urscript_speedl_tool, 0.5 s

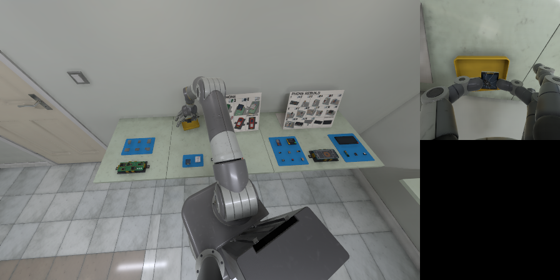R -170 837 777, -16 99 5, -94 -14 -31, 25, tips 0 -26 158, 30 95 176, 0 23 160, -30 95 177. Base. Head -28 55. Camera 916, 0 82 57, 100 0 0

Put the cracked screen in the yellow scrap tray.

speedl(in_tool([-0.079, -0.012, 0.058, -0.03, -0.02, -0.02]), a=5)
rq_move(237)
set_thumb([0.000, 0.000, 0.000])
set_index([0.000, 0.000, 0.000])
set_middle([0.000, 0.000, 0.000])
set_ring([0.000, 0.000, 0.000])
set_base([0.000, 0.000, 0.000])
set_head([0.00, 0.00])
